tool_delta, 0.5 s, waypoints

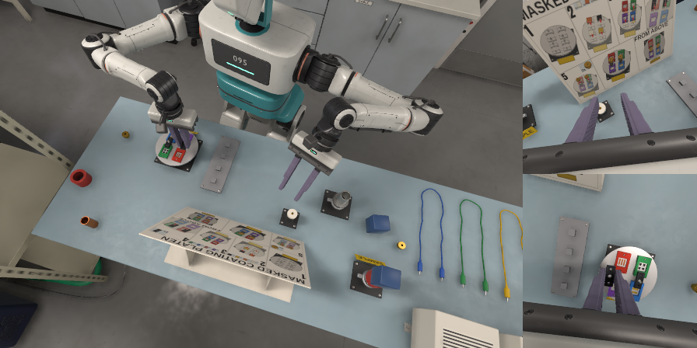R -230 792 457, -1 100 -5, -98 0 21, 18. L 116 718 264, -35 82 -46, -79 1 61, 44. Base. Camera 910, 4 92 40, 100 -4 0

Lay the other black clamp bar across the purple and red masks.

R500498500500500500482 L499498499500500500500 B500500461
